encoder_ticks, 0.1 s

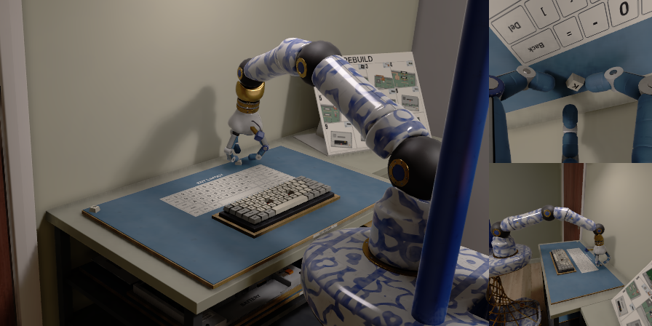R joints 17 64 -8 49 7 58 -59, 689 -241 31, 15 -8 -98, 80 59 8, 37, tips 0 -27 133, 23 13 133, -23 13 133. Torso joints 544. Base. Camera -382 976 635, 61 -71 -36, -74 -67 6
2245,2777,1959,2603,2125,2704,1374,37,0,-27,133,23,13,133,-23,13,133,544,0,0,2048

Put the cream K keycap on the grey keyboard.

2248,2782,1963,2614,2124,2687,1360,18,0,-15,133,13,8,133,-13,8,133,544,0,0,2048
